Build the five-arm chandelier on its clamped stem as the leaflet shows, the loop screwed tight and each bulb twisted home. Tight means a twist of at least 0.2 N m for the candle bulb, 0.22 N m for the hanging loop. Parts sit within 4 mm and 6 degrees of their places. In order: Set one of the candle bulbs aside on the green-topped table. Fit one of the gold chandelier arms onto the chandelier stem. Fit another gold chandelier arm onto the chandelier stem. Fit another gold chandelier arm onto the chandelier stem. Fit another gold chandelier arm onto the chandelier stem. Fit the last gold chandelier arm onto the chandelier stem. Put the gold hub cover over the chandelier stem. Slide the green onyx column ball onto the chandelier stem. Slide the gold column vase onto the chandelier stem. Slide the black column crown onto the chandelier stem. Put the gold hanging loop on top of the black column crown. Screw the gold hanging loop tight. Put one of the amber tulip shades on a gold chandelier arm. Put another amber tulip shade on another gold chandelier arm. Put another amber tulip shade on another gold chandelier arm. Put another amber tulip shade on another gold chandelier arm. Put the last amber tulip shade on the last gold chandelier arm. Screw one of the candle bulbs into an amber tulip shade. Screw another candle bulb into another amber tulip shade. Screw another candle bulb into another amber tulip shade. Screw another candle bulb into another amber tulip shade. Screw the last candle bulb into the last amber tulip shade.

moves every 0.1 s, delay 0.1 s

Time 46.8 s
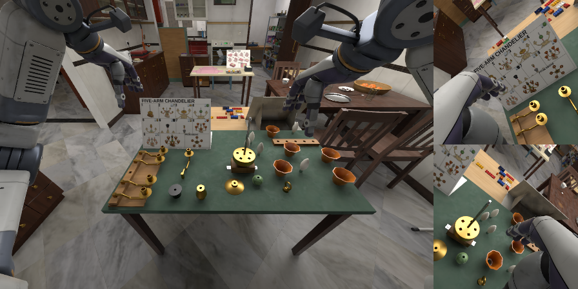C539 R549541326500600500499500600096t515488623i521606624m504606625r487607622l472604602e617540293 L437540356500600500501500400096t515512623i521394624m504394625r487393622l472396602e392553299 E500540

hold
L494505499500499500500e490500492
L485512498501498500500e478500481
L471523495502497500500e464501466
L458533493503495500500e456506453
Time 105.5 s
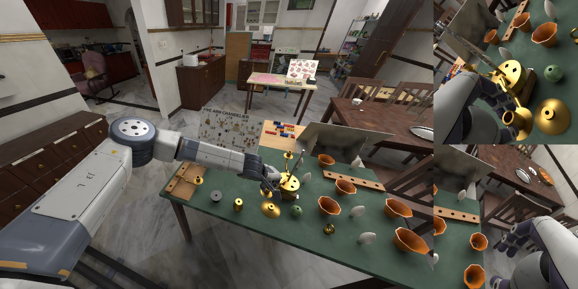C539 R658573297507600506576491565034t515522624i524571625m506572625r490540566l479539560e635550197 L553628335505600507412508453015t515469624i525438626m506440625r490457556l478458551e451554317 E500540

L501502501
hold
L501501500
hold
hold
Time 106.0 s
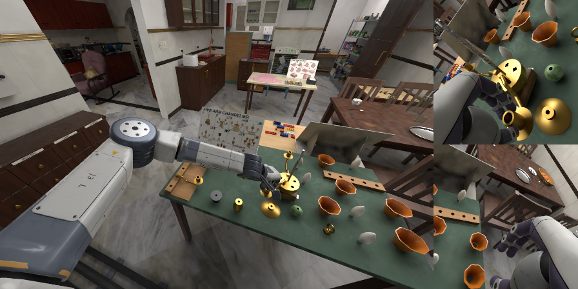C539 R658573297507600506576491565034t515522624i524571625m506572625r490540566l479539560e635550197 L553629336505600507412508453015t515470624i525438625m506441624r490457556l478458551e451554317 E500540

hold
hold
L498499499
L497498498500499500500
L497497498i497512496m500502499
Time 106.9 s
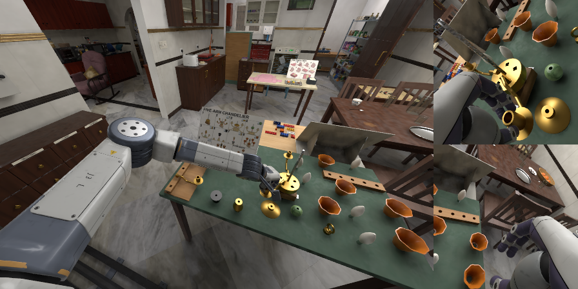C539 R658573297507600506576491565034t515522624i524571625m506572625r490540566l479539560e635550197 L552629335505600507413508452015t515470624i524438626m506440625r490457556l478458551e450555317 E500540

L499501501
L498500499
L499500498
L500500498
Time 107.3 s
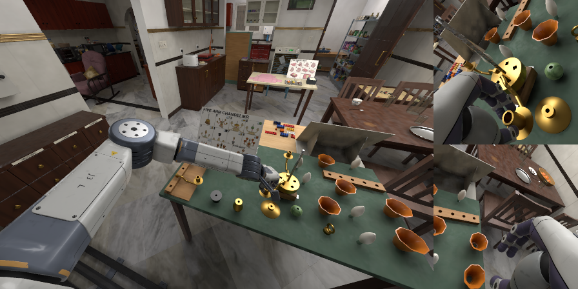C539 R658573297507600506576491565034t515522624i524571625m506572625r490540566l479539560e634550197 L552630335505600507413508452015t515469624i524438626m506440625r490457556l478458551e450555317 E500540

L501499499
L502499500
L501500501
L500500502
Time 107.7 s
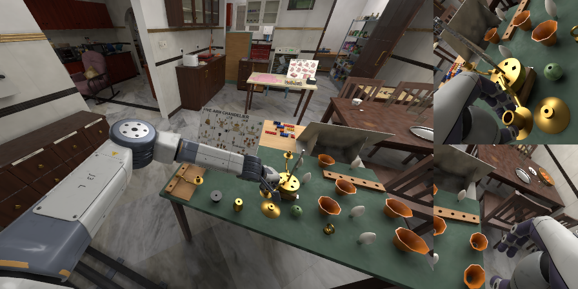C539 R658573297507600506576491565034t515522624i524571625m506572625r490540566l479539560e635550197 L553630335505600507413508452015t515469624i524438626m506440625r490457556l478458551e451555317 E500540

L499500502
L498500501
L498500499
L499500498
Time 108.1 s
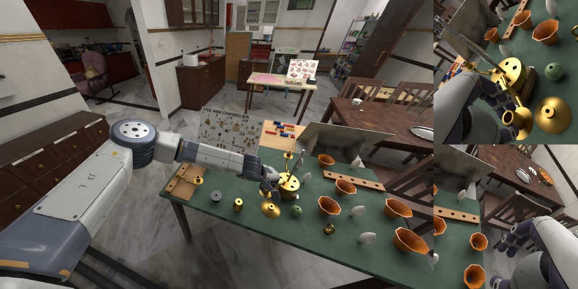C539 R658573297507600506576491565034t515522624i524571625m506572625r490540566l479539560e635550197 L552630336505600507413508452015t515469624i524438626m506440625r490457556l478458551e450555317 E500540

L500501499
hold
L500501500
hold
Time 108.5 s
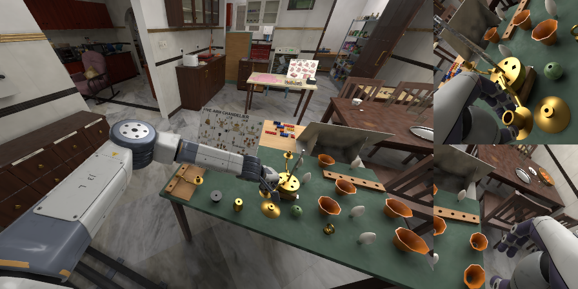C539 R658573297507600506576491565034t515522624i524571625m506572625r490540566l479539560e635550197 L552631335505600507413508452015t515469624i524438626m506440625r490457556l478458551e450556317 E500540

hold
hold
L501500499500500501500
L502500499499500502500e505500500
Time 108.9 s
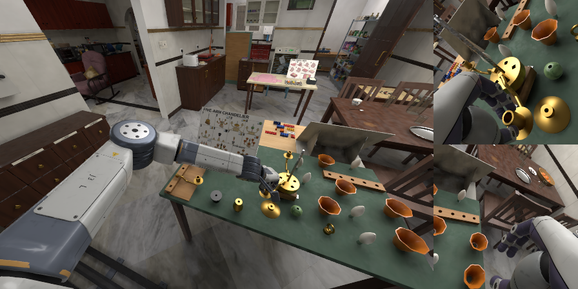C539 R658573297507600506576491565034t515522624i524571625m506572625r490540566l479539560e635550197 L552631335505600507413507452015t515469624i524438626m506440625r490457556l478458551e451556317 E500540

Re500500499 L502501499498500503500e506504500
L503502499497500504500t502485495i497514495e504507499
Re500498500 L502504499
L500508499e499514499
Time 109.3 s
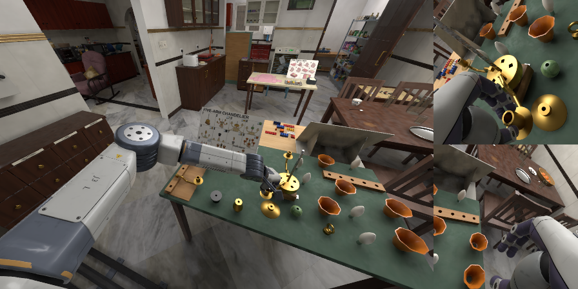C539 R658574297507600506576491565034t515522624i524571625m506572625r490540566l479539560e635550197 L553633335500600504413502452015t514469624i524438626m506440624r490457556l478458551e453559317 E500540

L499509500e496517499
L499508500e496514499
L499506499
L499503499
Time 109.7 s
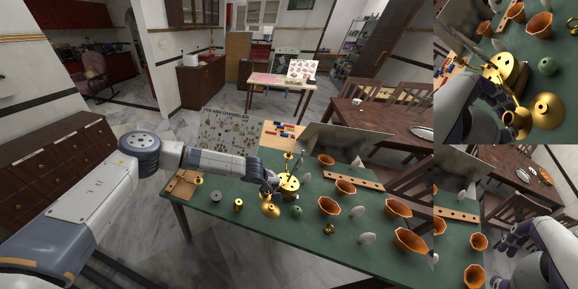C539 R658573297507600506576491565034t515522624i524571625m506572625r490540566l479539560e635550197 L553635335500600504413502452015t514469624i524438626m506440624r490457556l478458551e452564317 E500540

L500501500
hold
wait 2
Lt502492498i499507498m500501500
Lt500499500i500500501m500500501
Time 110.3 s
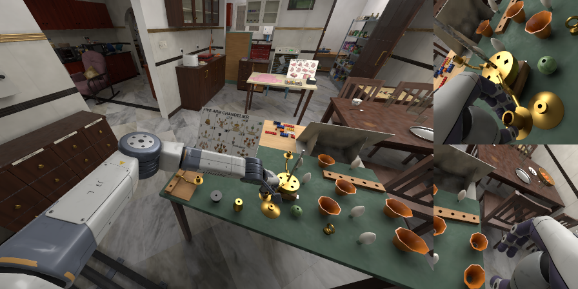C539 R658573297507600506576491565034t515522624i524571625m506572625r490540566l479539560e635550197 L553636335500600504413502452016t514470624i524438625m506440624r490457556l478458551e452564317 E500540

Lt500502500i500498500m500498500
Lt500504500i500496500m500496500
L500500500t500507500i500491499m500491500r500501502l500501501
Lt501507499i500493499m500491500r500503504l501503503
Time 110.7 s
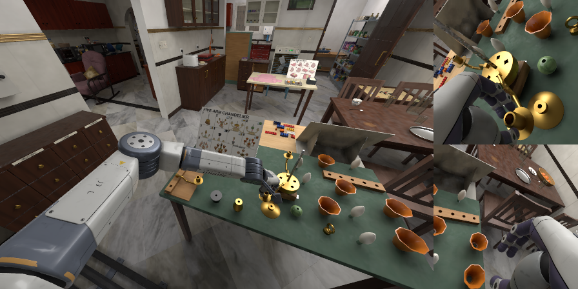C539 R658573297507600506576491565034t515522624i524571625m506572625r490540566l479539560e635550197 L553636335500600504413502452026t514475624i524433626m506435625r490457556l478458551e452564317 E500540

Lt501503500r500501505l500501504
Li500499500r500501503l501501503
Lr500500502l501501505
Lr500500502
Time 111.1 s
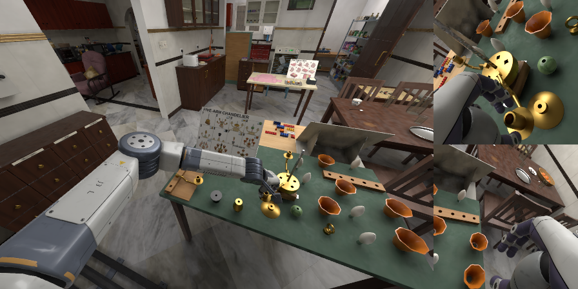C539 R658573297507600506576491565034t515522624i524571625m506572625r490540566l479539560e635550197 L553636335500600504413502452034t515478624i524429625m506429625r490459561l478460555e452564317 E500540

Lr500500502l500500504
Lr500500502l500500502
Lr500500502
R494502502500498500500t500496500i500505500m500504500 L500497500m501500501r500500502
R483507507500495500500 L500493500r500500502
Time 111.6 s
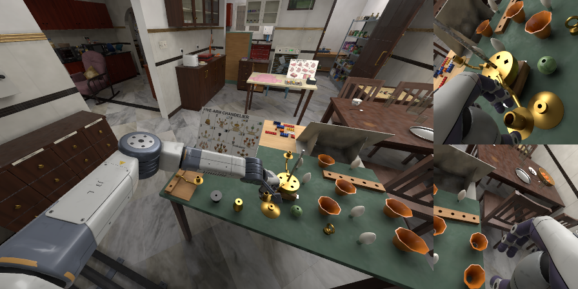C539 R657574297507600506575491566036t515521624i524572625m506573625r490540566l479539560e635550197 L553635335500600504412502452034t515478624i524429625m506429625r490459564l479461559e452564317 E500540

R468513513500491500500 L497483500500499500500
R454518518499487500500 L491472500500498500500r500501501
R445521521499484500500 L478468501500495500500e475479502
R442522522499484501500e508501518 L459473504500491499500e461479501
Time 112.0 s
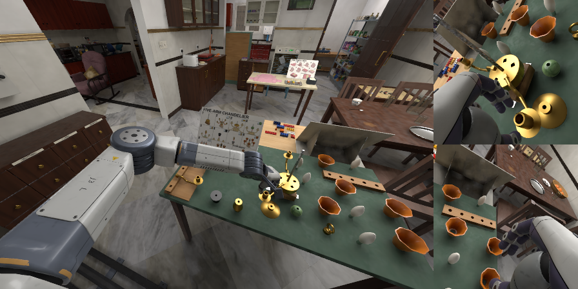C539 R642580303506600506565492576042t515518624i524576625m506576625r490540566l479539560e635550199 L550627335500600504414502450034t515478624i524429625m507429626r490460566l479461559e449560317 E500540

R442522522500484501500e509504523 L446478505500488499500
R442523523500483501500 L441481506500487500500
R443522523500483501500 L441480506500487500500
R443523522499483501500 L441481506500487500500
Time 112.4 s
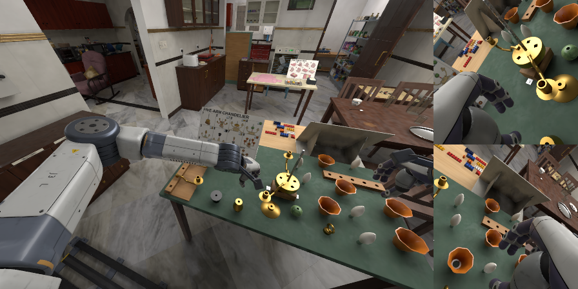C539 R615590313503600507542492590042t515518624i524576625m506576625r490540566l479539560e640551212 L525616337501600505425504434034t515478624i524429625m507429626r490460566l479461559e425552315 E500540

R443523522499483501500 L441481506500486500500e447486482
R443522523499483500500 L441481506500486499500e449485478
R444522523500484500500 L441481506500487499500e452488475
R443522522500484501500 L440481506499487500500e454490472
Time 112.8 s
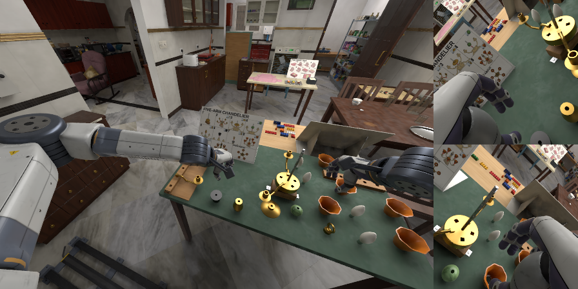C539 R591599323502600506519494598042t515518624i524576625m506576625r490540566l479539560e643553234 L500608339502600506440505420034t515478624i524429625m507429626r490460566l479461559e403546306 E500540

R443523522500484501500 L441481506500487500500e457489469
R444523522499483500500 L442481506500487500500
R443522522499483500500 L441480506500486500500
R442522522500483501500 L441481506500486500500
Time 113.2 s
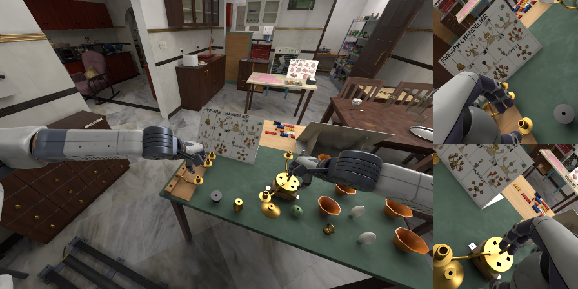C539 R566609332500600505494495600042t515518624i524576625m506576625r490540566l479539560e638560259 L475600342501600506457506410034t515478624i524429625m507429626r490460566l479461559e384543291 E500540

R443522522500484501500e477515553 L442481506500487500500
R444522522500484500500e472513552 L442481505500487500500
R444522523500484500500 L442480505500487500500
R444522522500484500500 L442481506501487500500e478499461
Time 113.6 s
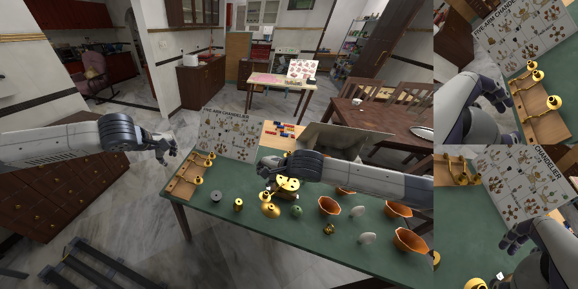C539 R542619341499600504471496595042t515518624i524576625m506576625r490540566l479539560e627566281 L450591344501600506475506403034t515478624i524429625m507429626r490460566l479461559e372543274 E500540

R444523522500484500500 L442481506501487500500
R443522522500483500500 L441480506501486500500
R444522522499483500500 L442481506500486500500
R444522522499484500500e455510532 L441481506500487500500
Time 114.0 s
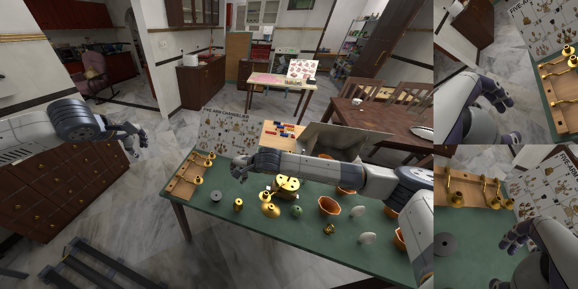C539 R518628350498600502448497585042t515518624i524576625m506576625r490540566l479539560e609573298 L426583346500600508495508400034t515478624i524429625m507429626r490460566l479461559e365545260 E500540

R444523523500484501500e452507530 L441481506501487500500
R444522523500484501500 L442481506501487500500
R444522523500484500500 L448483505501488500500
R444522523500484500500 L461487504500491500500
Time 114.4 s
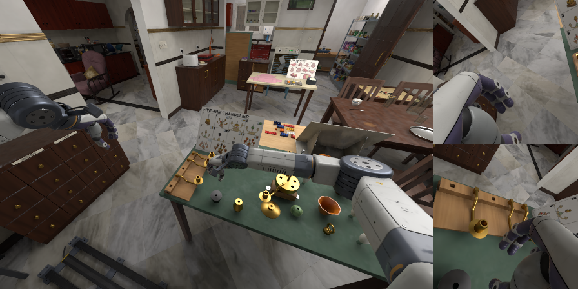C539 R497637358498600501431498573042t515518624i524576625m506576625r490540566l479539560e593575308 L404576348499600508511508401034t515478624i524429625m507429626r490460566l479461559e363546252 E500540

R450520520500485501500 L476492502500494500500
R462515516500489501500 L490496501
R477509511501493501500
R491504505
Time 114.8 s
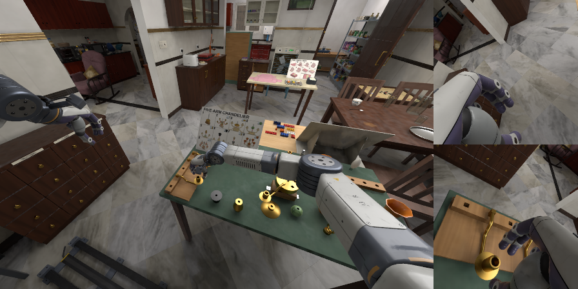C539 R478644366498600500419499558042t515518624i524576625m506576625r490540566l479539560e571579313 L395573349499600508518508402034t515478624i524429625m507429626r490460566l479461559e362547249 E500540

hold
hold
hold
hold
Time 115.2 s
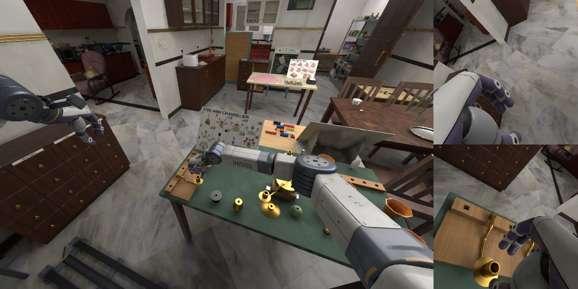C539 R476645367497600500418498557042t515518624i524576625m506576625r490540566l479539560e568580314 L395573349499600508518509402034t515478624i524429625m507429626r490460566l479461559e362547250 E500540

R500505501
R501511501
R501518501
R501522501e494508498
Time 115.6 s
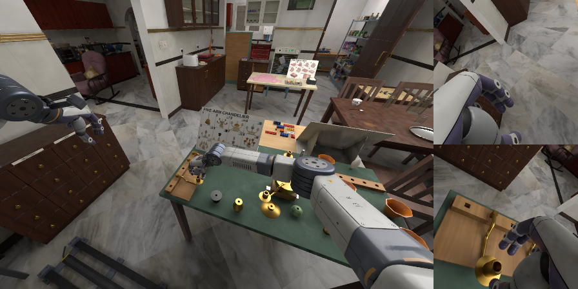C539 R476648367497600500418498557042t515518624i524576625m506576625r490540566l479539560e568581313 L395573349499600508518509402034t515478624i524429625m507429626r490460566l479461559e362547250 E500540

R501519501
R501512501
R500505500
hold
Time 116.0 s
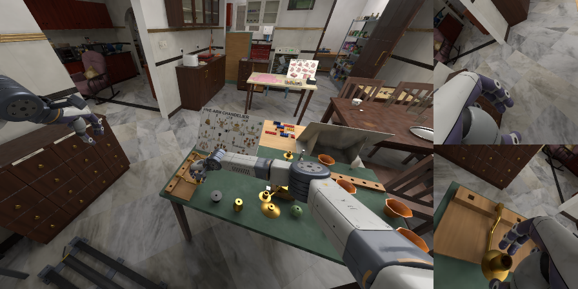C539 R477655367497600500418498557042t515518624i524576625m506576625r490540566l479539560e566585312 L395574349499600508518509402034t515478624i524429625m507429626r490460566l479461559e362547250 E500540

hold
Rt500512500i500488500m500489500
hold
Rt500511500i499488500m500488500
Rt500508500m500495500
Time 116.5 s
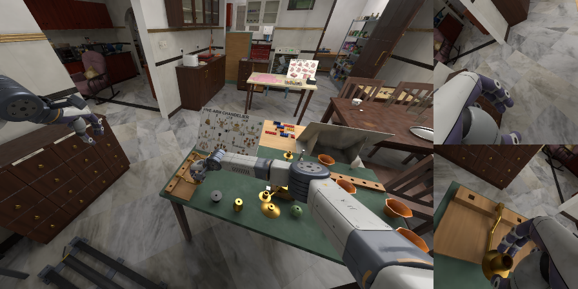C539 R477655367497600500418498557025t515527624i524567625m506567625r490540566l479539560e566585312 L395574349499600508518509402034t515478624i524429625m507429626r490460566l479461559e362547250 E500540

Rt500497500i499500500m500495500
Rt500501499i500497499m500499499
Rt501508497i499494498m500496498r500501498l500501498
Rt502515496i499491498m500494497r500500497l501500497
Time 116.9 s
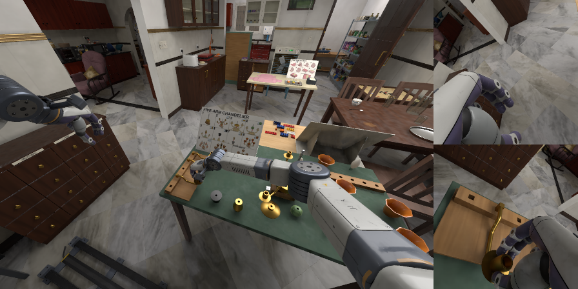C539 R477655367497600500418498557019t515529624i524563625m506562625r490540566l479539560e566585312 L395574349499600508518509402034t515478624i524429625m507429626r490460566l479461559e362547249 E500540

Ri499492498r500500497l501500497
Ri499492498m500494498r500500497l501501497
Rt501513496i499491497r500500497l501500497
R500499500500499502500r500500497l500500498
